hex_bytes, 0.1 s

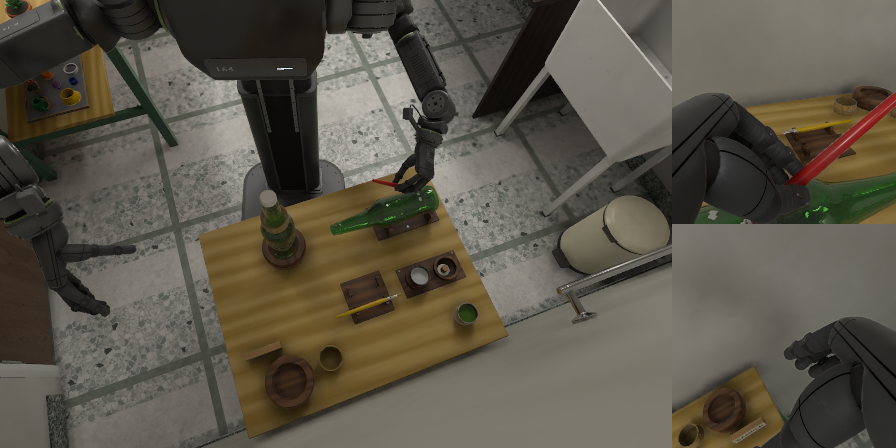R -314 576 133, 75 65 -8, -39 34 -85, 81, tips 13 -10 103, 18 89 104, 3 90 105, -11 90 102, -24 88 86. L 173 847 434, -63 70 -35, -33 17 93, 6, tips 12 -27 105, 17 -46 106, 3 -46 105, -11 -45 102, -23 -42 91. Base. Camera 998, 2 93 36, 100 -2 0

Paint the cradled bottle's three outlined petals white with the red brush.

80080080080080080000080080080080080080080080080080080080080080080082F7DB818800800800FFF800800800800800800800800800800800800800800800800800800
